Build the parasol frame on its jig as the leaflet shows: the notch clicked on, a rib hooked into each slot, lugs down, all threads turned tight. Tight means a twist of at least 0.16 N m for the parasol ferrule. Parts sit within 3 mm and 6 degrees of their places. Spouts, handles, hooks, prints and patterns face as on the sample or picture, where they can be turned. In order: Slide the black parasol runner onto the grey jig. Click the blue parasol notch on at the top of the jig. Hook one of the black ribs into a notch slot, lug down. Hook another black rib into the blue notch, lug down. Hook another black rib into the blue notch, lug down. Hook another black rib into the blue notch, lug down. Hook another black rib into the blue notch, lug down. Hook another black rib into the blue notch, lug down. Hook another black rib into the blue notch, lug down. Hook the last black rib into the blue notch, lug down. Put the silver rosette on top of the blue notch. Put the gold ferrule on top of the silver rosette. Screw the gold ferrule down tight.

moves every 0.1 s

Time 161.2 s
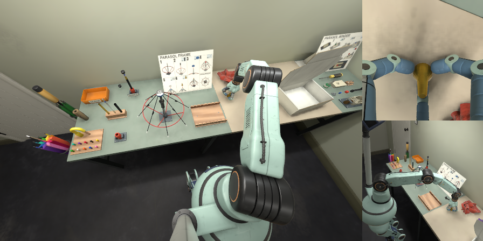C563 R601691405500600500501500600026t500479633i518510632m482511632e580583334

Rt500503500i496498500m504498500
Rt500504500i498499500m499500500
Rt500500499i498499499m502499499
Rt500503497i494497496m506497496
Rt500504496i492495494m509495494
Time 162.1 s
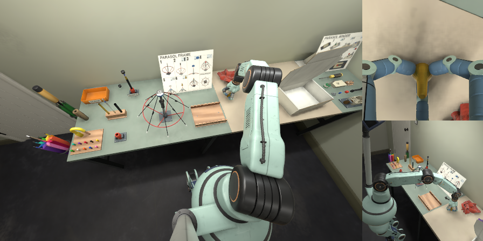C563 R601691405500600500501500600022t500481632i516509632m484509631e580583334

hold
R500493501t500504498m506497497
R500481501
R496467503501497500500i494496496m507497497
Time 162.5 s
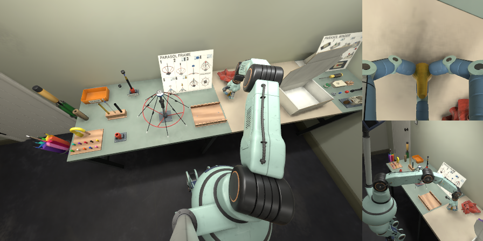C563 R601687405500600500501500600022t500481632i516509632m484509632e580580334

R489453506503492499500
R477448507505484498500t500505498i493496496m507497496
R464449507507476498500t500505497i492496495m508496495
R455455506509470497500
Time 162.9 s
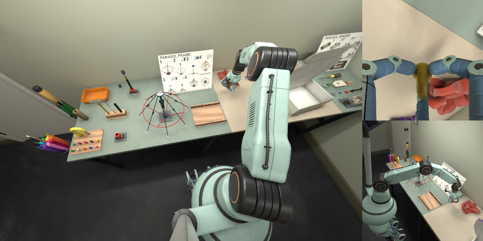C563 R591666408501600508478492597021t500481632i516509632m484509632e573560330

R452464504509467495500
R450470501509466494500
R449474497509466494500
R450477494509467494500
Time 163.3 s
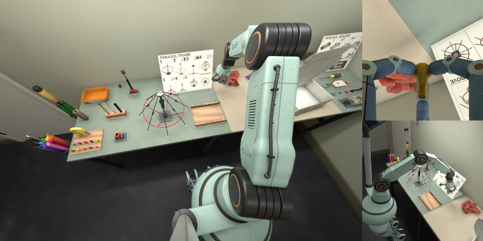C563 R569652409502597524432484572021t500481632i516509632m484509631e562543322

R450478492509466493500
R450478489508466493500
R450478487507466492500
R452479485506466491500
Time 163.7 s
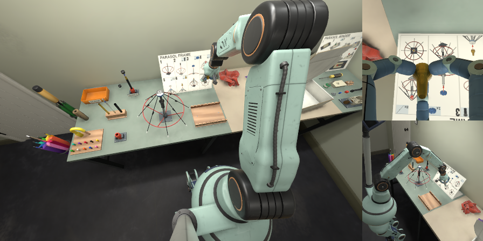C563 R547642404498593536404487526021t500481632i516509632m484509631e552532313

R452479484506466491500
R453480483505466491500
R455481481503466490500
R455482480501466490500
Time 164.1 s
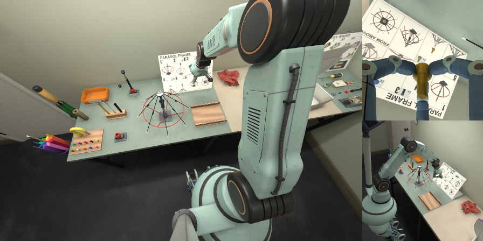C563 R525633396491591541404503473021t500481632i516509632m484509631e546524303

R456483480500466490500
R457483479498466489500
R459483478497466489500
R461483477496466490500
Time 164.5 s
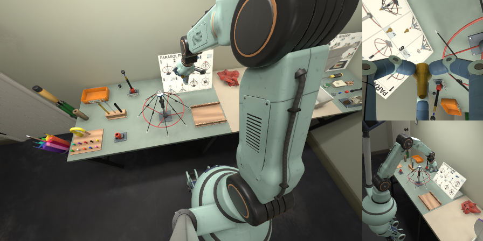C563 R507625387488593534431516429021t500481632i516509632m484509631e540520298

R462482476495466489500
R465483475494466489500
R467483473493466490500
R468483471492466491500
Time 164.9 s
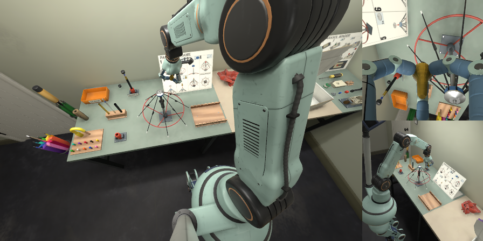C563 R491618375490598520479517404021t500481632i516509632m484509631e535519294

R471484470492467491500
R475489471492469492500
R478495473491471493500
R484504479493477495500
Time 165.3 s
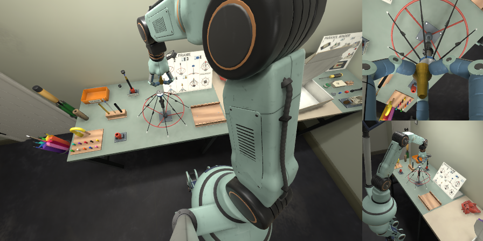C563 R479613361497600504528505404021t500481632i516509632m484509631e529521293

R491513487496486497500
R496513493497494498500
R499507498
hold
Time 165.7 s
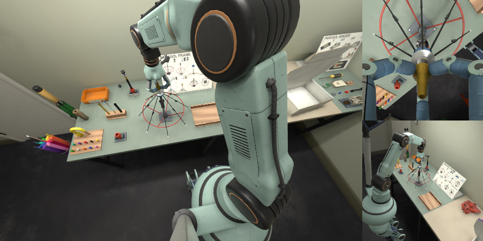C563 R477617357500600499541499409021t500481632i516509632m484509631e526523294

R500500500500500501500
hold
hold
R500501500
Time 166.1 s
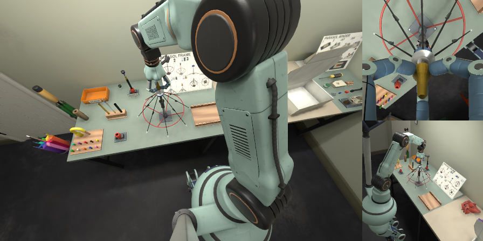C563 R477618357500600499541500409021t500481632i516509632m484509631e526523294

R500503499501500500500
R500505499
R500505499501500500500
R501505499
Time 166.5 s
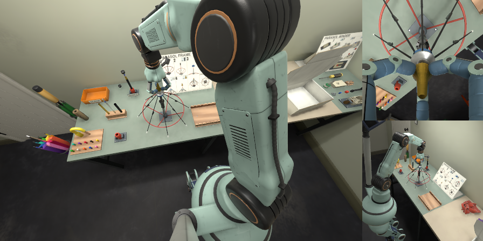C563 R477620357500600501541501409021t500481632i516509632m484509631e526523294

R501505499
R500506499
R500506500
R500505500
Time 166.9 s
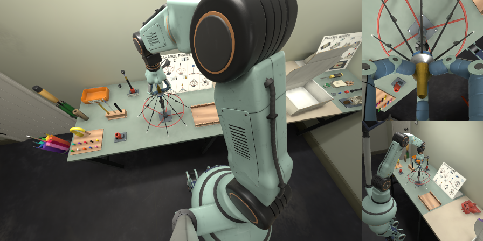C563 R477622356500600501541501409021t500481632i516509632m484509631e526523294

R500504500
hold
R500500500
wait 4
Rt500505498i491496495m507495496
R500500500500503500500
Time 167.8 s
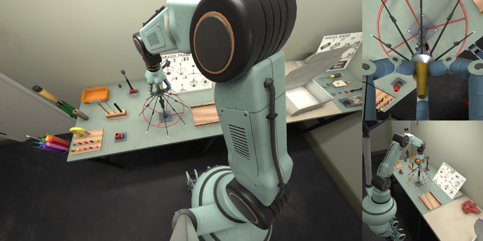C563 R477622357500600501541501409021t500481631i516508631m484509631e526523295

R499500500501516500500
R499500500501531500500
R499500500500544501500
R499500500500553501500
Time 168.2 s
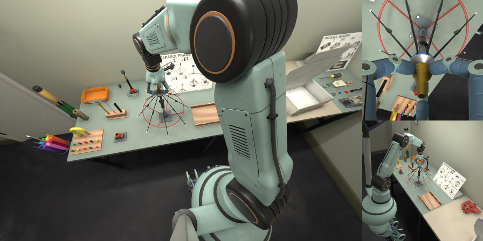C563 R477622357499600501499501400021t500480632i516508631m484509631e526523294

R499500500500557500500
R499501500500558500500
R499501500500558500500
R499500500500557501500
